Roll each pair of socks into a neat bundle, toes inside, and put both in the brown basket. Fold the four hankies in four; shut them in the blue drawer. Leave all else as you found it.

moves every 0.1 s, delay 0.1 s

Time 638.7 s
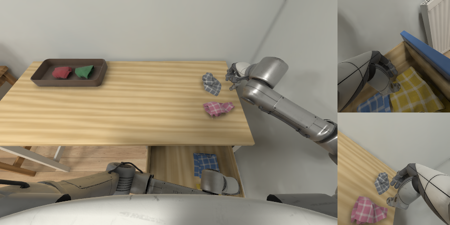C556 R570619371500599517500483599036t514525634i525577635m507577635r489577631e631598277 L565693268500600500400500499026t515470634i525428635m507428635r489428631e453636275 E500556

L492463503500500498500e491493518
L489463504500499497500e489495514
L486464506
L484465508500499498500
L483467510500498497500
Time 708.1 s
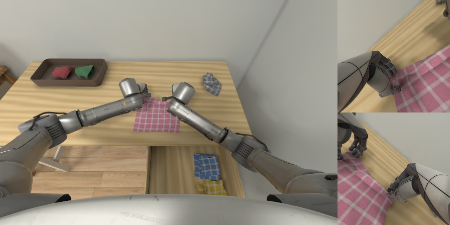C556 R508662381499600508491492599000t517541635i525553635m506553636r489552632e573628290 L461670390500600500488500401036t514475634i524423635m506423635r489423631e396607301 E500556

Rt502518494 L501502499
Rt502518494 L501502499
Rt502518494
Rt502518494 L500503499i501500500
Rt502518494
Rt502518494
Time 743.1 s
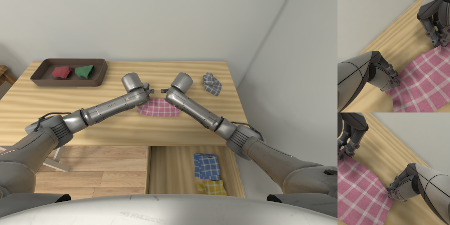C556 R508667386501599490491510599000t517541636i526554636m506554637r489552632e568622299 L466667386499599490488490401000t516461635i525446636m507447637r489449631e400609301 E500556

Rt502520493 Lt502481493
Rt502520493 Lt502481493
R500499499t502520493 L500499499t502481493
Rt502518493i496490496m500494496 Lt502482494r500499501
R500500501t501509496i498499499m500501498r500507500 L500500501t501490496i499500499m500498498r500493501
R500501502t499495499i499511501m500514500r500515500 L500501501t499503499i500489500m500486500r500488501
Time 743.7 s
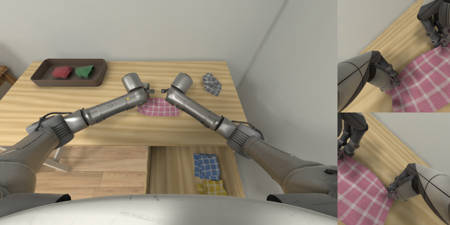C556 R508667386501600490491510599000t517541635i526554636m507554636r489552632e568622300 L465667386499600490488490401000t516461635i525446636m507447637r489448631e400609302 E500556

R500501502501499500500t498487499i499512499m499514500r500519501 L500501502501500500500t498510499i500483500m500485500r500484500
R501501501t497484500i500518500m500515500r500511499 L500501501t498513500i500482499m500484499
R501500500t498490500i500512499r500508500 L501500500t499509500i500490500m500491499r500490499
Ri500506500 Li500497500m500496499
Lr500496500
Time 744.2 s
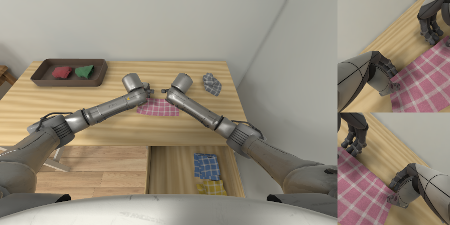C556 R508668388501600491491509599028t515528634i525573635m507572636r489571631e568621300 L465668387499600491488491401028t515472634i525427635m507427635r489429631e401609302 E500556

hold
Rt500501500 Lt500499500
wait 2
R501497504501501500500 L500497504
R502494510502501501500 L499495509501501500500
R504488513502500501500 L498489512503502500500
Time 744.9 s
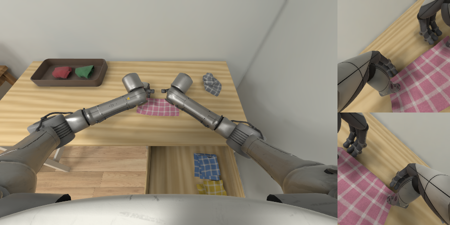C556 R508667389501600492491508599028t515529634i525573635m507573636r489573632e568621301 L465667389499600491488491401027t515471634i525427636m507427635r489427631e401608303 E500556

R508483512503500500500 L497484512503504500500
R511479508503500500500 L497480509503505500500
R513477505502500500500 L496479505502505500500
R514476501502501500500 L496481502502506500500
R516478499503501500500 L497482500502507499500
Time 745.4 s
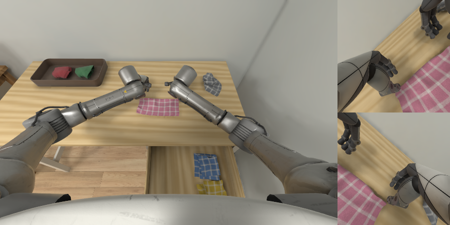C556 R513657395500600496491504600028t515529634i525573635m507573636r489573632e572618303 L463658394499600496480496402027t515471634i525427636m507427635r489427631e398603305 E500556

R518480498503501501500 L497483499501507499500
R519480497503501501500 L498484498501507500500
R520481495503501500500 L498486497501507500500
R520483494502501500500e518497498 L499487496500507500500
R520484493502501500500 L498488496500507500500
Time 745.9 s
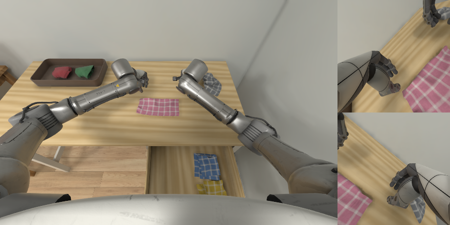C556 R523647394499600502493498600028t515529634i525573635m507573636r489573632e582618301 L462650394499600498467498406027t515471634i525427636m507427635r489427631e392598305 E500556

R521484492502501500500 L498489495501507499500
R521485490502501500500 L498489493501507499500
R521487489502501500500 L499491492500506500500
R522489488502501500500 L500493492500506500500
R522490488502501500500 L500494491500506500500
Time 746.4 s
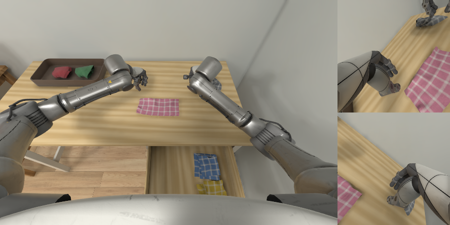C556 R534639389499600507495493600028t515529634i525573635m507573636r489573632e592618296 L461645391499600500455499411027t515471634i525427636m507427635r489427631e387594304 E500556

R518492490502501500500 L500495491501504500500
R512495492 L500497493500503500500
R506497495
hold
L500499499
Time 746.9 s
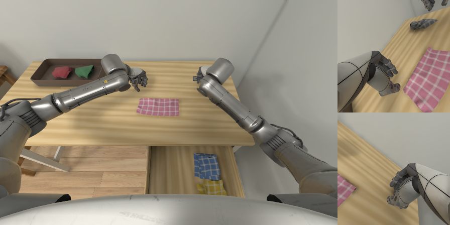C556 R541636386499600509496491600028t515529634i525573635m507573636r489573632e596619292 L461644388499600500450500414027t515471634i525427636m507427635r489427631e385593304 E500556

hold
hold
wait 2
R499499498
hold
R500499499
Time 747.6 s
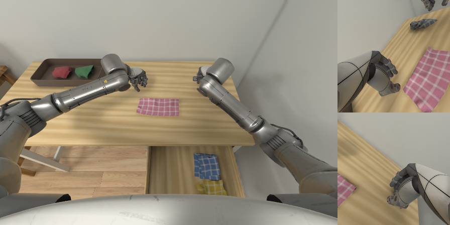C556 R540636385499600509496491600028t515529634i525573635m507573636r489573632e596619292 L461644388499600500450499414027t515471634i525427636m507427635r489427631e385593304 E500556

hold
hold
R505498498501500500500 L504499497501503500500t499504500i500496500m500496500r500496500e501496503
R510496496 L509500495501506500500
R515495495501501500500 L514500493500510499500
R519494494 L518501491500513499500
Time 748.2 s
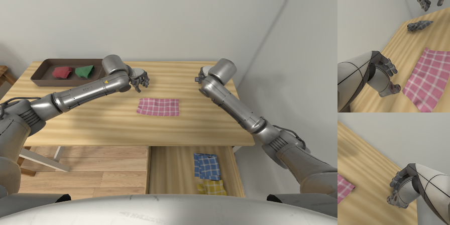C556 R544635385499600510497490599028t515529634i525573635m507573636r489573632e599618290 L464644387500600500442500418035t514475634i525423636m507423635r489423631e385592305 E500556

R520493494501500500500 L520502490500514500500
R520494494501500499500 L521503491500515500500
R518494494501501500500 L521503492500515500500
R517494494501501500500e514496494 L521504491500514500500
R516495494 L522504492500514499500
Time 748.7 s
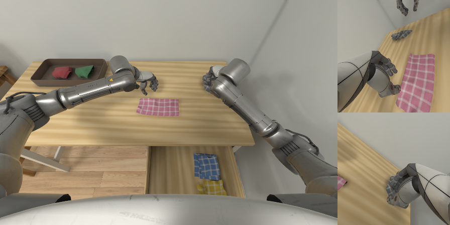C556 R554632382500599512498488599028t515529634i525573635m507573636r489573632e606617285 L475646382500600501422500437035t514475634i525423636m507423635r489423631e389590309 E500556

R515495494501500500500 L522505492499514499500
R514495494502501500500 L524505493500515500500
R513496493 L525506493500515500500
R512496492 L527507492500514500500
R511495493501500500500 L527508493500514500500
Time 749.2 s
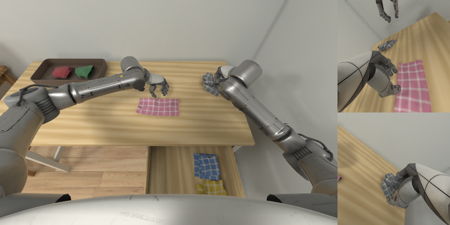C556 R562630379500599514499486599028t515529634i525573635m507573636r489573632e612616281 L489650379500600500408500461035t514475634i525423636m507423635r489423631e397589315 E500556

R510496493501501500500 L527509493500514500500
R510497493501501500500 L527511493500514500500
R509497494 L526512494500514500500
R509497494501500500500 L524513495500514500500
R509498494502500500500 L520518495500512500500
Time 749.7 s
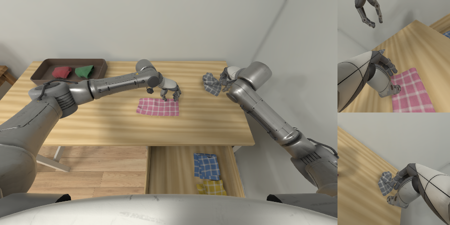C556 R568629376500599515500485599028t515529634i525573635m507573636r489573632e616615276 L503657376500600500401500487035t514475634i525423636m507423635r489423631e411589321 E500556

R507499494 L518520495500510500500
R505499495501500499500 L513517496500508500500
R503499497 L508513497500505500500
R501499498501500500500 L503507498
hold
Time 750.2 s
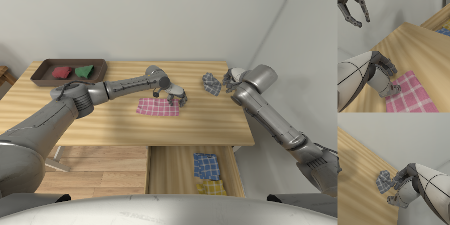C556 R570629374500598518500482598028t515529634i525573635m507573636r489573632e618615272 L510666375500600500400500500035t514475634i525423636m507423635r489423631e420593322 E500556

hold
hold
hold
L498499499
R498499499 L497499499
hold
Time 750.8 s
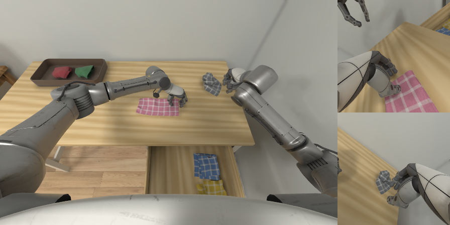C556 R570629374500598518500482598028t515529634i525573635m507573636r489573632e618616272 L509666375500600500400500499035t514475634i525423636m507423635r489423631e420593322 E500556

hold
hold
L500500499500501500500t500501500i500499500m500499500r500499500
L500503499
L500505499
L499507499
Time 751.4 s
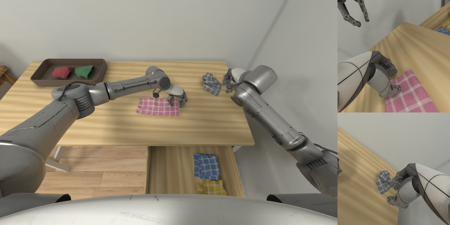C556 R570629374500598518500482598028t515529634i525573635m507573636r489573632e618616272 L510667375500600500400500500037t514476634i525422636m507422635r489422631e421593322 E500556

L500506499
L500504498501500501500
hold
L499500499500500500500
L499499499
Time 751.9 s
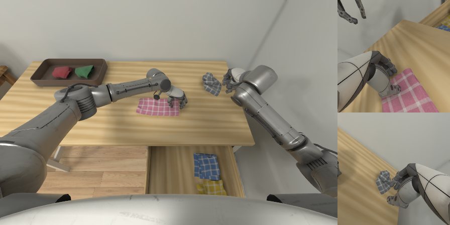C556 R570629374500598518500482598028t515529634i525573635m507573636r489573632e618616272 L510669375499600500400499500037t514476634i525422636m507422635r489422631e422594322 E500556

hold
hold
L499500499
L499501499
L499502499
L499502499
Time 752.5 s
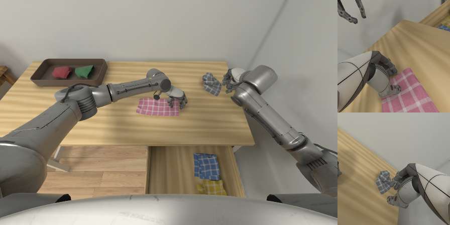C556 R570629374500598518500482598028t515529634i525573635m507573636r489573632e618616272 L510670375499600500400499500037t514476634i525422636m507422635r489422631e422595322 E500556

L499502498
L499502498
L499502499
hold
R499499500
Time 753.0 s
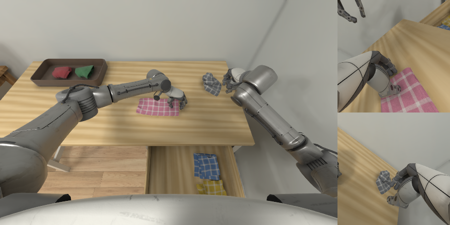C556 R570629375500598518500482598028t515529634i525573635m507573636r489573632e618616273 L510671375499600500400499500037t514476634i525423635m507422635r489422631e423595322 E500556

hold
hold
Li500499500
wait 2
L498502498t500497500i500503500m500503500r500504500
L497502498t501496500i500504500m500504500r500505500
L496502499m500504500r500505500
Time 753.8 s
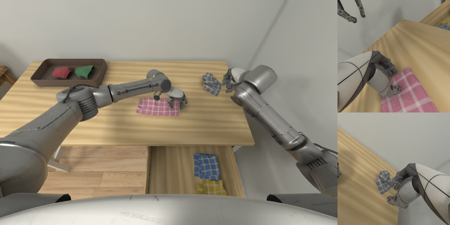C556 R570629375500598518500482598028t515529634i525573635m507573636r489573632e618616273 L510671375499600500400499500034t514474634i525423635m507425635r489425631e422595322 E500556

L495502499t501496500i500505500m500504500r500505500
L495502498i500505500m500504500r500505500
L495502498t500497500i500505500m500504500r500505500
L495502499t500497500i500506500m500504500r500505500
L495502499t500497500m500505500r500505500
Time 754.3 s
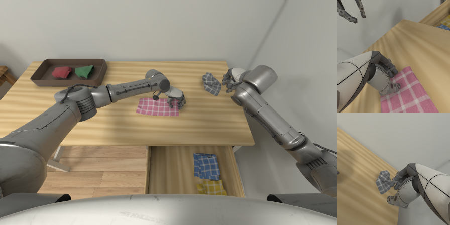C556 R570629375500598518500482598028t515529634i525573635m507573636r489573632e618616273 L508671375500600500400500500024t515470634i525427636m507431635r489433632e421595321 E500556

L495503498t500497500i500507499m500505500r500506500
L495503498t500497500i499507499m500505500r500506500
L495503499t501497500m500505500r500506500
L495502499t500497500i500505500m500505500r500506500
Li500504500m500505500r500506500
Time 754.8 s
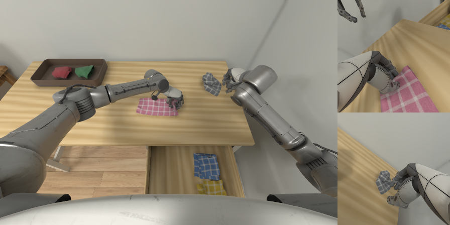C556 R570629375500598518500482598028t515529634i525573635m507573636r489573632e618616273 L507671375499600500400499500012t516465634i525435635m507438635r489442632e420595321 E500556

L497503498t500497500i500504500m500505500r500506500
Li500505500m500505500r500505500
Lt501496500i500505500m499500500
L497502499t500500501i500505500
Li500506500
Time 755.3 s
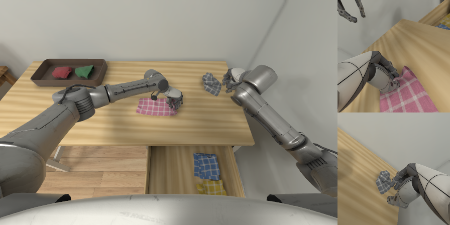C556 R570629375500598518500482598028t515529634i525573635m507573636r489573632e618616273 L507671375499600500400499500007t516464634i525441636m506439636r489448632e420595321 E500556

Lt500501500i500506500m500501500
L498503498i500506499
Lt501493499i499503499m501503499
Lt501487497i498504498m500504498
Lt502482495i498506497m500505498
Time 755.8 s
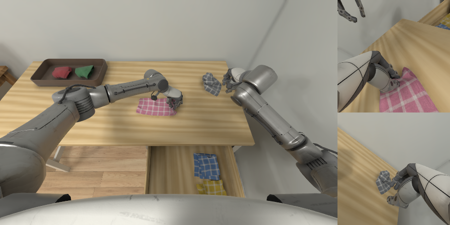C556 R570629375500598518500482598028t515529634i525573635m507573636r489573632e618616273 L506671375499600500400499500001t516462635i525447635m506441635r489448632e420595321 E500556

Lt502483495i498507497
Lt502483495
L499499499t502483495m500503499
L497498499500500499500t502483495i499508497
L495495499500500498500t502483495m500503499
L492491498500500497500t502483495
